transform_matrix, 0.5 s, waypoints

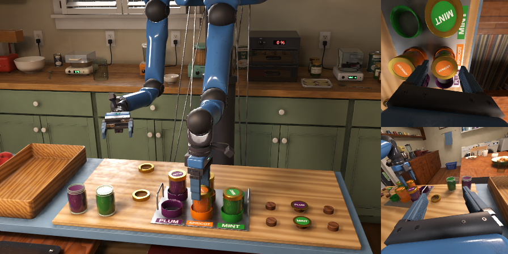R 553 152 183, 55 82 -17, 83 -56 0, 86. L 512 566 108, 0 1 -100, 87 49 0, 74. Base. Camera 1239 1387 731, -60 -71 -36, -76 65 -2
right matrix: 0.095 0.829 0.551 0.553 0.139 -0.559 0.817 0.152 0.986 -0.001 -0.168 0.183; gripper: 0.086
left matrix: -0.488 0.873 0.003 0.512 0.873 0.488 0.005 0.566 0.003 0.005 -1.000 0.108; gripper: 0.074
base: 0.000 0.000 0.000

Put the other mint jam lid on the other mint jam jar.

right matrix: 0.092 0.829 0.552 0.554 0.137 -0.559 0.818 0.152 0.986 0.000 -0.165 0.184
left matrix: -0.797 0.598 0.083 0.465 0.602 0.797 0.041 0.634 -0.042 0.082 -0.996 0.138
